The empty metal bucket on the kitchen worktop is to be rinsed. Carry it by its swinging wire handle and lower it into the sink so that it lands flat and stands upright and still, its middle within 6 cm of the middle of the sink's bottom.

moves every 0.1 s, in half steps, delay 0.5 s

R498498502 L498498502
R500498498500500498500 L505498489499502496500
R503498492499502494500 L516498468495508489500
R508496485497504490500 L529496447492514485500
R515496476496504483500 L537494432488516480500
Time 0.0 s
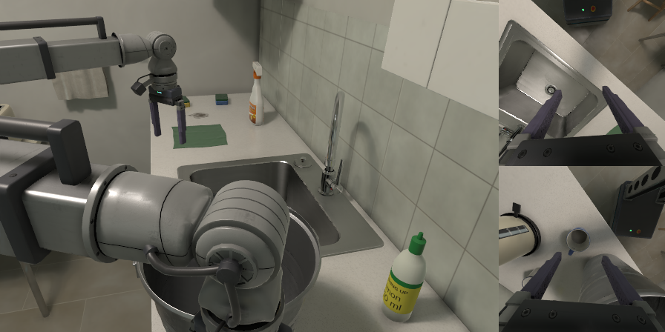C529 R498605300500600500414500551080e474542306 L445604470500600500414500551080e424542455

R520492466495506477500 L546490419487518476500
R523490461493508473500 L549488411487520474500
R524484455492508471500 L552484408487522472500
R526480451490508467500 L552478402485524472500
R525474447488510466500 L555474398483524472500
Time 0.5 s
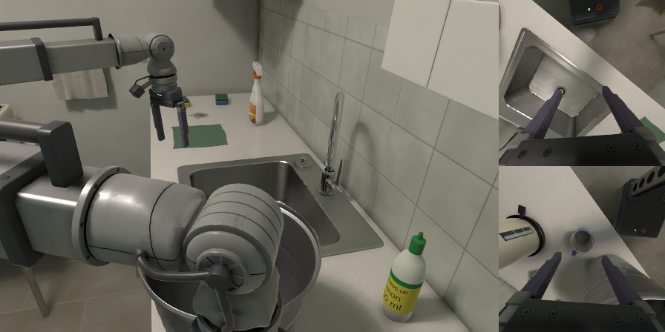C529 R500604298505600499415505553080e472542305 L450604462508600496418509557080e424542452

R523470446488510466500 L555472398485524472500
R519466446488510466500 L555468398485524472500
R514464449490508469500 L553466400487524472500
R510464455489508472500 L551466399487524474500
R507466463489508476500 L549466401489524476500
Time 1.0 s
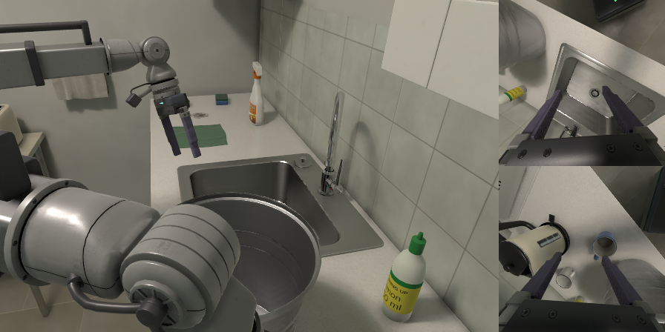C529 R507601286531595491424530557080e465542300 L463601437528594480436534569080e423542439

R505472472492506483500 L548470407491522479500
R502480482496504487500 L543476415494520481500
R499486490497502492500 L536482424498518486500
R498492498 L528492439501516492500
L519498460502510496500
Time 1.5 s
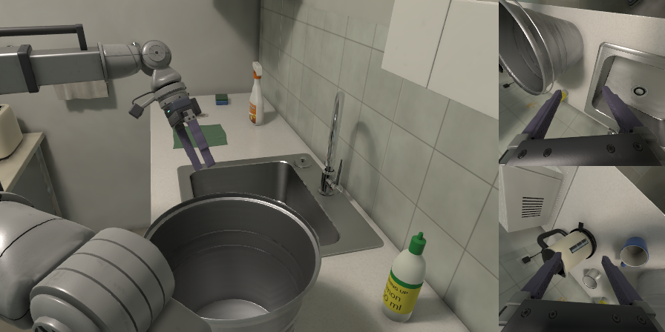C529 R511594273552583480438553559080e455542296 L476594412542583463460553574080e427542425

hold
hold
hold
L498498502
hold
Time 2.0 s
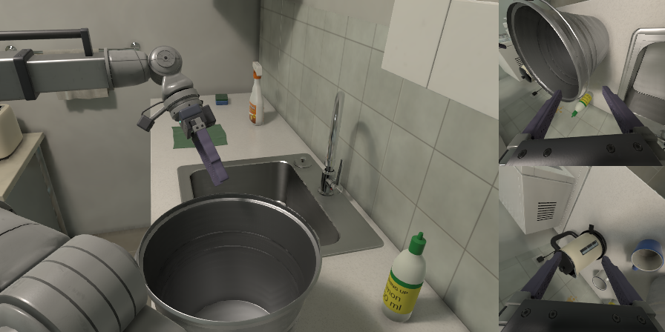C529 R512590268559576474446561558080e452542295 L488589389545575452482560578080e434542413

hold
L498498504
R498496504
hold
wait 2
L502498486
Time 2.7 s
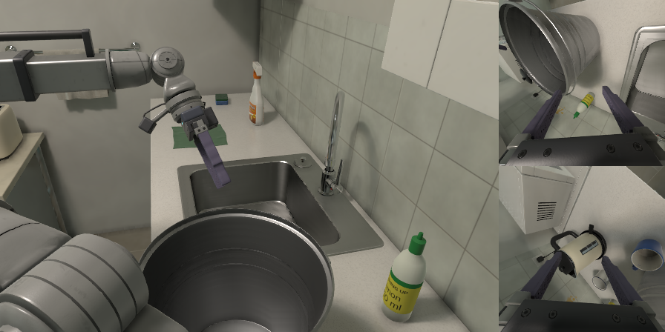C529 R512590269559577474446561558080e452542295 L488589388545575452483560578080e436542411

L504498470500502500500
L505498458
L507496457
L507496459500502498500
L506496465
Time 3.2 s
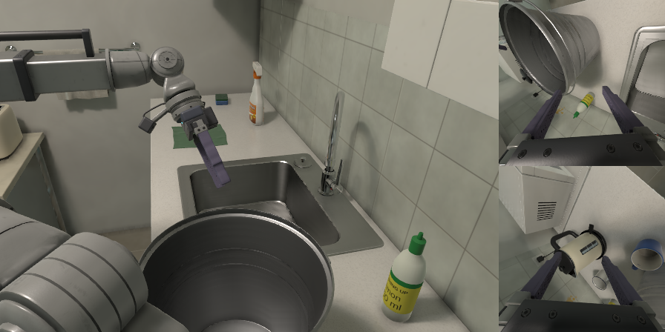C529 R512590269559576474446561558080e452542295 L488589388545575452483560578080e436542411

L502498480
hold
hold
hold
hold
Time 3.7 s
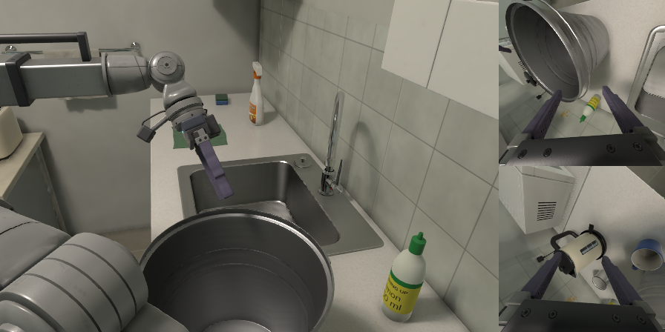C529 R512590269559576474446561558080e452542295 L490589377545575452485560579080e437542403

R498498502
R498508502e502510500 L498508502e502510500
R498524502e500526500 L498524502e502526500
R498536502e500540500 L498538502e502540500
R500538502e500540500 L500538502e502540500
R500526502e502528500 L500526502e502528500
R498508502
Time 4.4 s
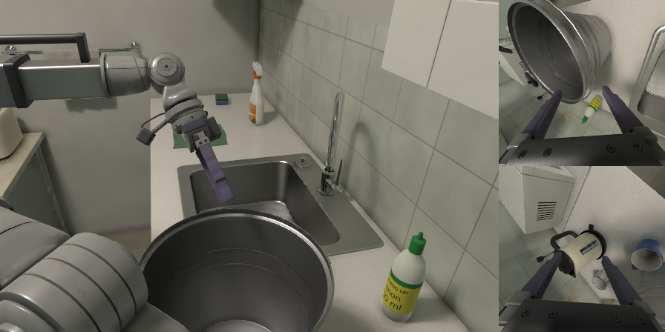C529 R512590269559577474446561558080e452542295 L490589376545575452485560579080e438542401

hold
hold
hold
hold
L502502482502500502500
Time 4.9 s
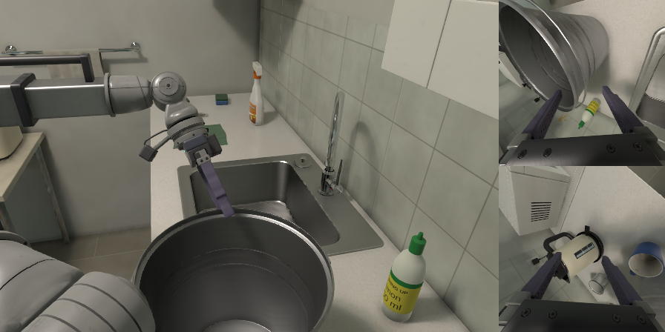C529 R512598269559577474446561558080e452550295 L491597376545575452485560579080e438550401

L506502465
L506492465496500500500
L505480474486500496500
L501466492477500493500
L497452506469500492500
L495444511465500494500
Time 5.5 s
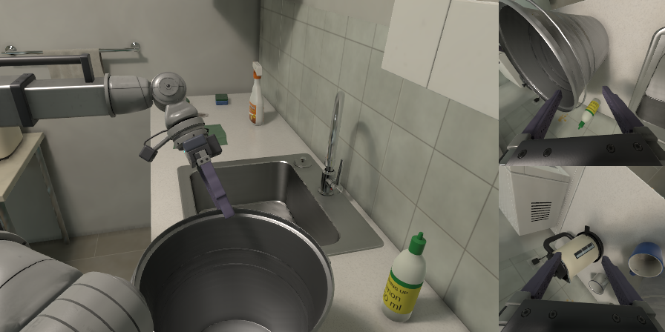C529 R512598269559576474446561558080e451550295 L491597374544576452484560579080e438550399

L497438510463500493460
L500438502465500492460
L501444494469500492460
L500460486478500495460
L502476480488500499460
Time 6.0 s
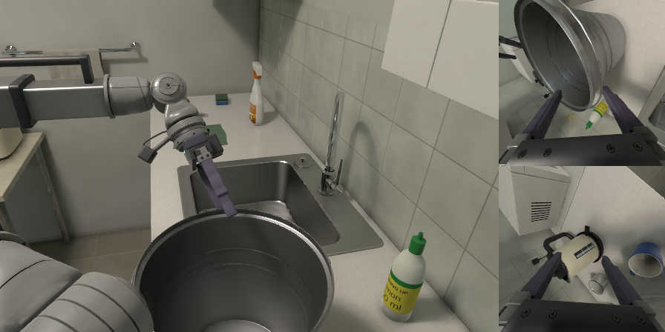C529 R512598269559576474446561558080e451550295 L492593369546568444486568572080e438550400

L503486476494500499460
L503488474494500497460
L503488476494500497460
L502488480494500499500
L502486484494500499500
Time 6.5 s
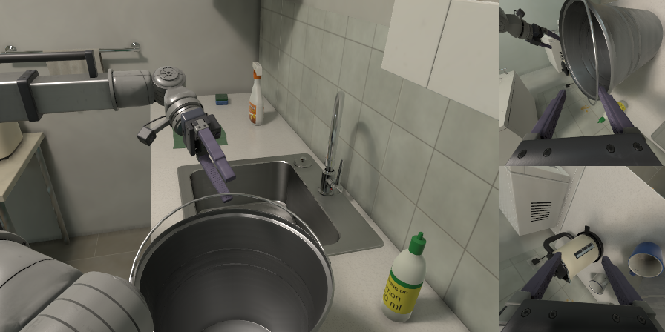C529 R512598269559576474446561558080e451550295 L492579369550546426490587548063e436550408

L502484486494500497500
L502484486492500497500
L502480484492502499500
L503476476488502499500
L504472468486500496500
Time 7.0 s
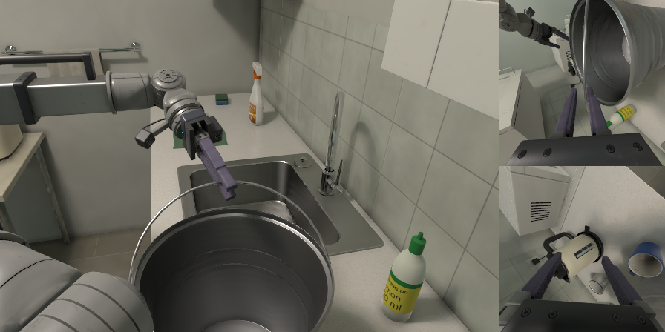C529 R512598269559576474446561558080e451550295 L493576362550541424491590543018e437550404

L507466459484500496500
L508464449484502496500
L510466439484502496500
L510470433486500496500
L510476433490500497500
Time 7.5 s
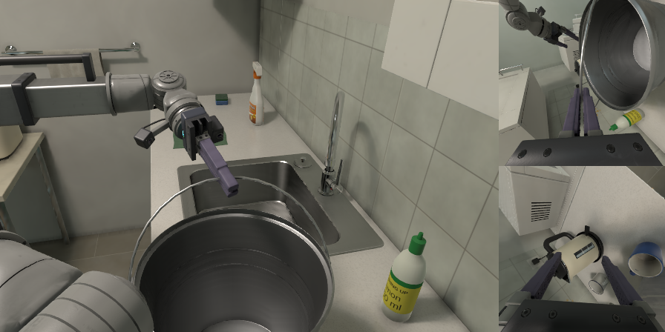C529 R512598269559576474446561558080e452550295 L494572358551534421493593535004e438550402

L509484441494502497500
L505484458494502497500
L501478474490502497500
L499460490482500496500
L498446498476500495500
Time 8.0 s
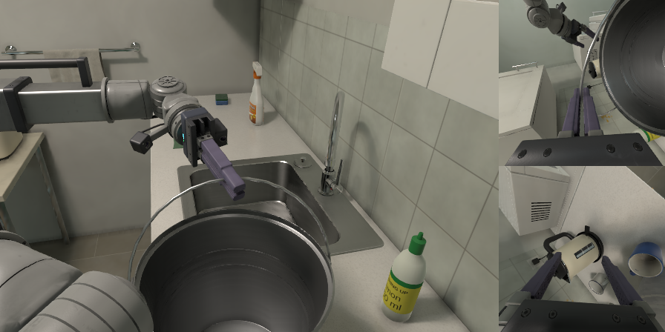C529 R512598269559576474446561558080e452550295 L497564344552522417495597522005e440550392

L496442501474500495500
L498448502478500495500
L498466502486500496500
hold
hold
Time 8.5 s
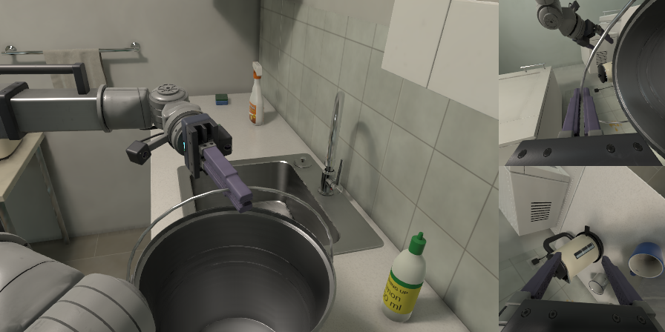C529 R512598269559576474446561558080e451550295 L499559334551513415497599514005e441550385

hold
hold
hold
hold
L496496501
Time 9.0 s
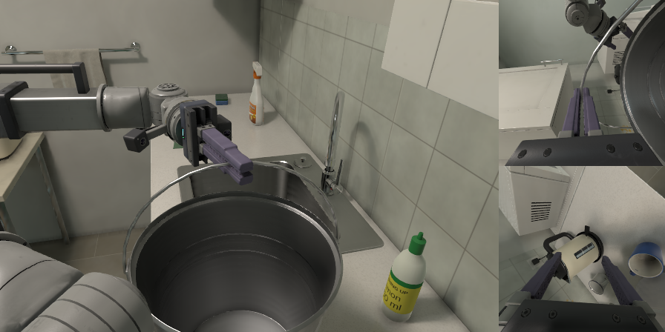C529 R512598269559576474446561558080e451550295 L499550334552499414500600499005e441550385

hold
hold
hold
L497496512500498500500
L495496522
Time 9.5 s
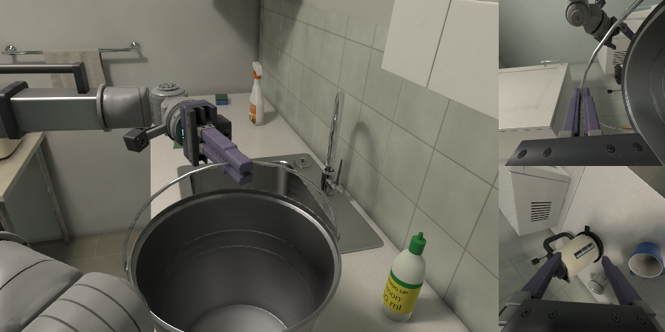C529 R512598269559576474446561558080e451550295 L499550334552499414500600499005e441550385

L496496534500496500500
L495496542500496500500
L496496552500494498500
L494496562500494500500
L495494574500492500500
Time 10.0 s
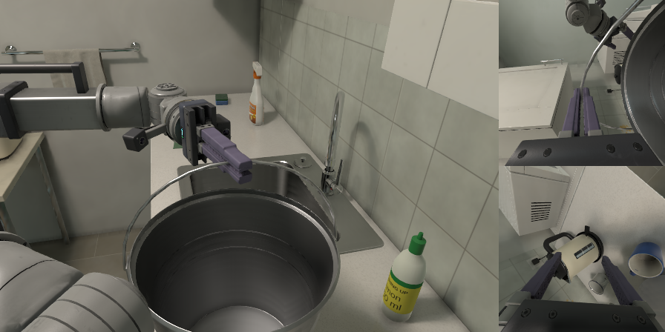C529 R512598269559576474446561558080e451550295 L499550334552499415500600499005e441550385

L496496584500490500500
L496496594500488500500
L497496604500488500500
L497496606500488498500
L499496609500488498500
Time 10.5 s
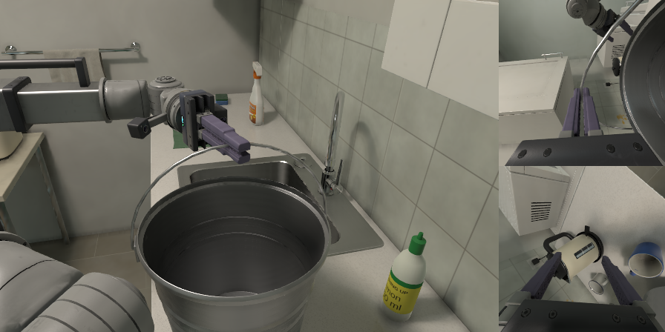C529 R512598269559576474446561558080e451550295 L498550348556499417500600499005e438550394

L501494607500488500500
L503496607500488500500
L505496607500488500500
L507496608500488500500
L507494608500488500500
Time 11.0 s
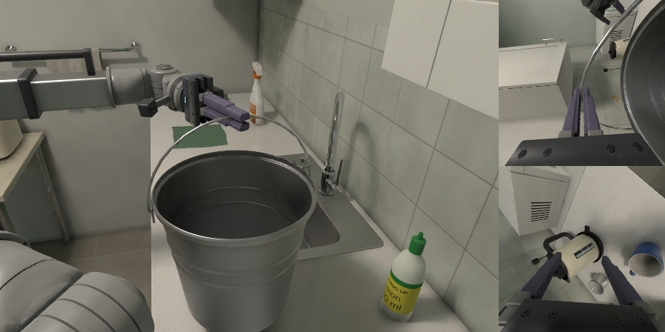C529 R512598269559576474446561558080e451550295 L498550374564499423500600499005e434550412

L507496606500488500500
L509496606500486500500
L511496604500488500500
L513494606500488500500
L513494606500488500500
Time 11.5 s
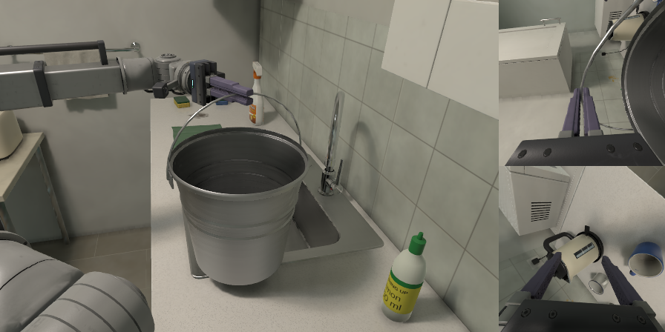C529 R512598269559576474446561558080e451550295 L500550402572499431500600499005e432550432

L515496607500488500500
L515498603502488500500
L516510595507488505500
L515526587513490510500
L513546576520492517500
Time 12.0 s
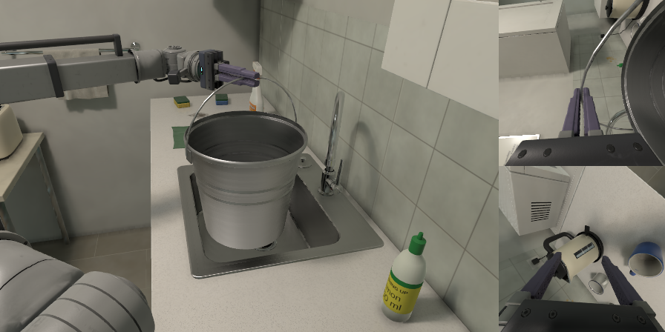C529 R512598269559576474446561558080e451550295 L504550430579499439500600499005e433550453

L510560566526494521500
L507566555527494524500
L504568547527496524500
L500568534527498526500
L497566524527498526500
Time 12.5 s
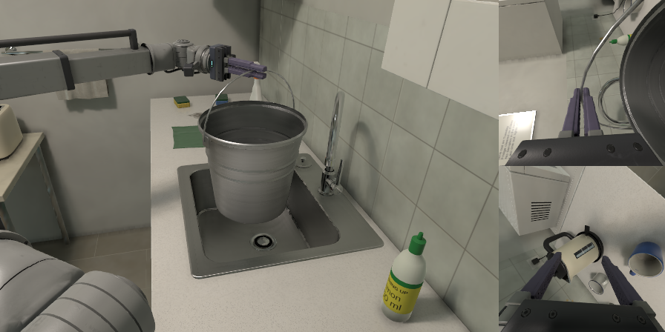C529 R512598269559576474446561558080e451550295 L509554456585506447496600505005e435550472

L496564514527500526500
L493562507527500526500
L491560505527500526500
L492556503527500526500
L492552503527502526500
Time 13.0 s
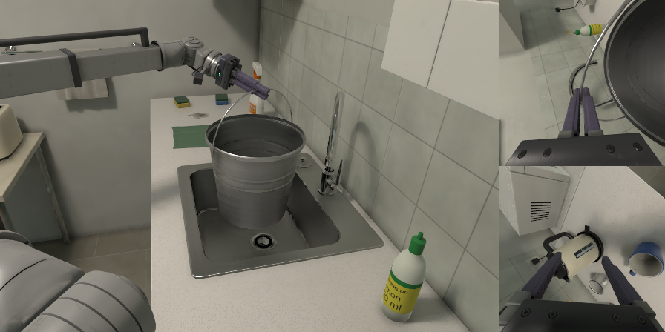C529 R512598269559576474446561558080e452550295 L511572468582535455476593528005e440550480

L489548505527502526500
L491536505522500521500
L492522503516500514500
L494508503509500509500
hold
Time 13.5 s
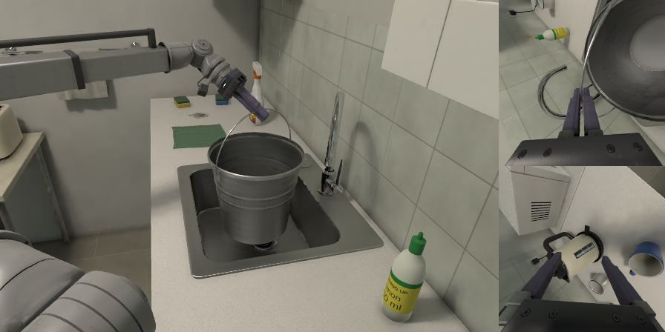C529 R512598269559576474446561558080e452550295 L511589470571562467457576549004e445550476

hold
hold
R498502500 L496498500
R498514500e502518500 L496512500e498518500
R498532500e502532498 L496530500e500532500
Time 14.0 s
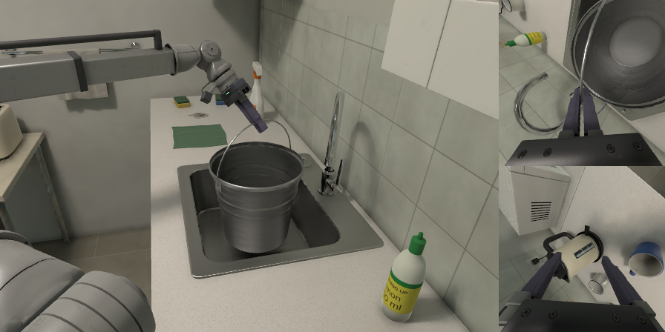C529 R512598269559576474446561558080e451550295 L510597471562575476448562559004e450550471

R496544500e502544498 L496542500e500544500
R496546500e502546498 L496542500e498546500
R496536500e500542500 L496534500e496542501
R498518500e500524500 L494516501e500524500
Re500508500 Le502508500
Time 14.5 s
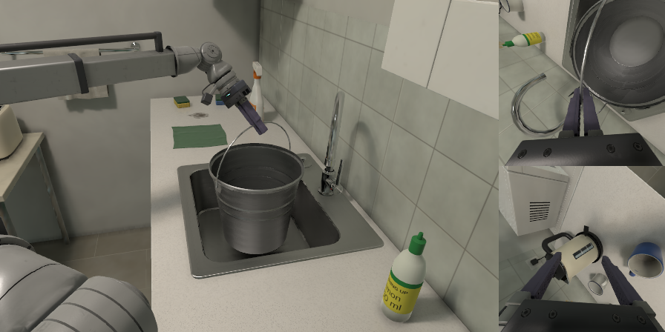C529 R512600269559577474446561558080e452551295 L510599471562575476448562559004e450551471

hold
R496498500
hold
L498500498500500500540
L498500500500500500540
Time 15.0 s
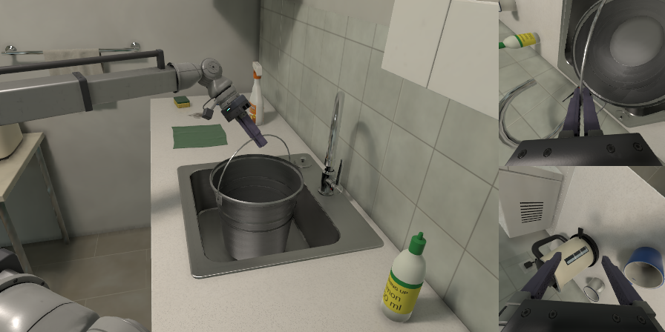C529 R512610269559577474446561558080e452561295 L510608471562575476448562559004e450561471

L498500502500502500540
L500500502500502500540
L501498504500500500540
L500498504500500500540
L500498504500500500540
L496494503498500498539
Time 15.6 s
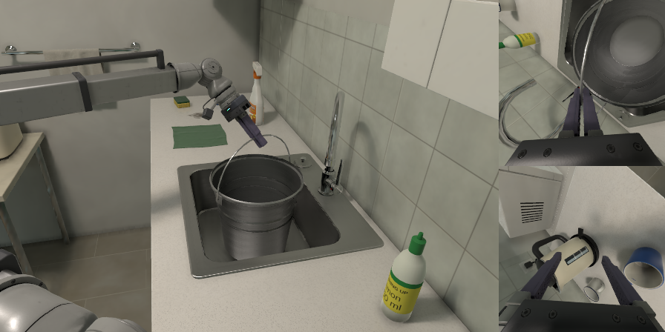C529 R512610269559576474446561558080e451561295 L510609471562575476448562559005e451561471

L494490503495500495500
L485478504489500491500
L477468507484500486500
L460460513480500483500
L447456518480500481500
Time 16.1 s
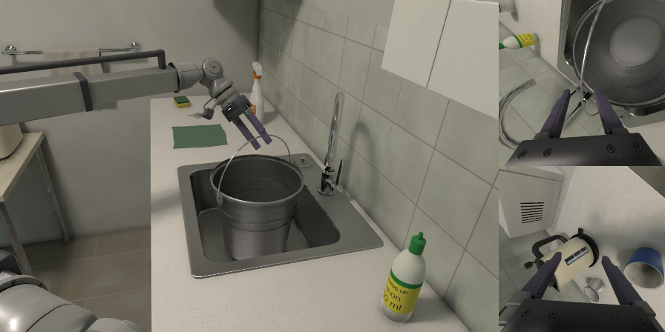C529 R512610269559576474446561558080e452562295 L510609471561575476448561559050e451562472

L431462524484500484500
L420470528487500488500
L413478532491500493500
L413486532495500495500
L426494529
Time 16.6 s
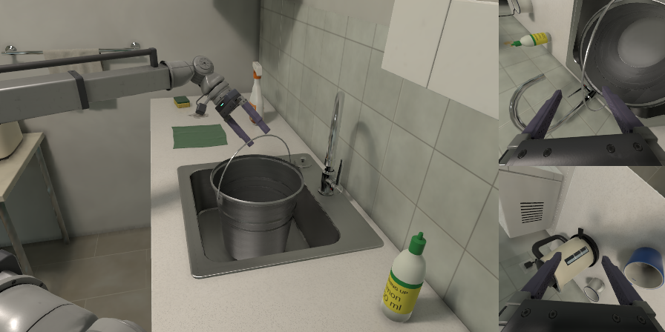C529 R512610269559576474446561558080e452562295 L506603472568566468454572552080e443562477

L439498525
L464498514
L483498506
hold
hold
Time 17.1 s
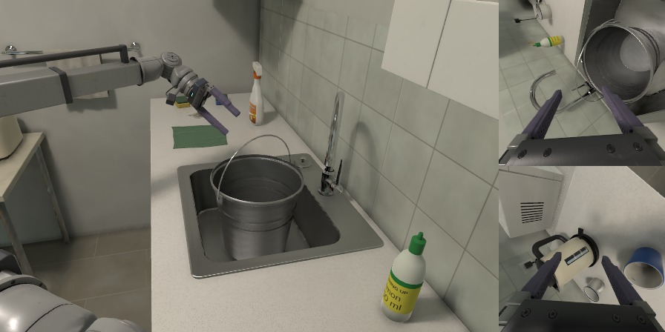C529 R512610269559576474446561558080e452562295 L486596480574555462462581544080e421562486

hold
hold
L500498500
hold
L500498500
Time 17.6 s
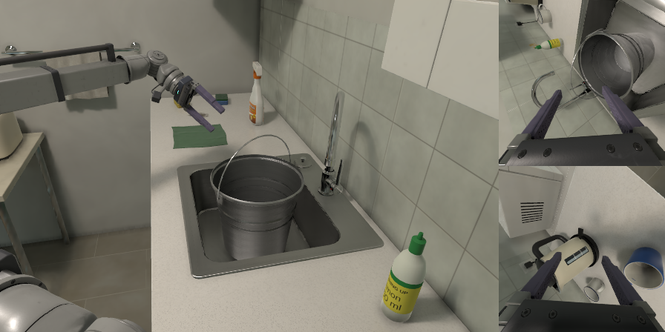C529 R512610269559576474446561558080e452562295 L477596483574555462462582544080e414562489

hold
hold
hold
hold
hold
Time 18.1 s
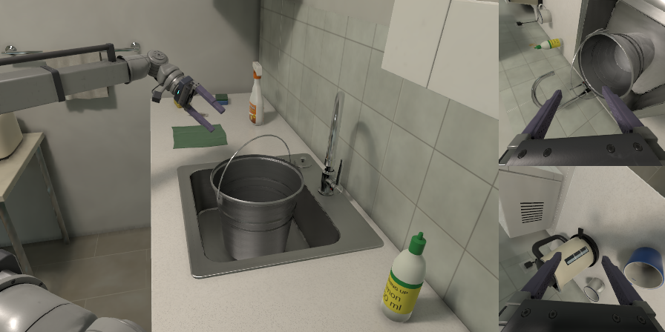C529 R512610269559576474446561558080e452562295 L477596483574555462462582544080e414562489

hold
hold
hold
hold
hold
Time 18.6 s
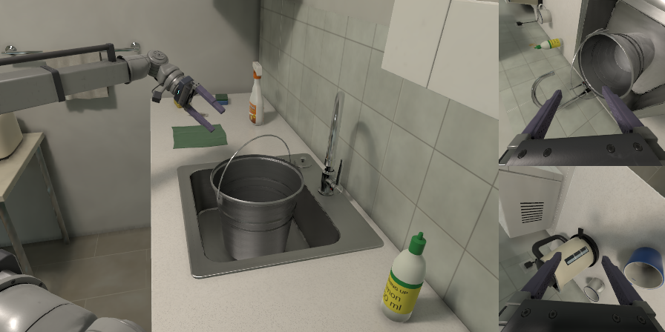C529 R512610269559576474446561558080e452562295 L477596483574555462462582544080e414562489

done
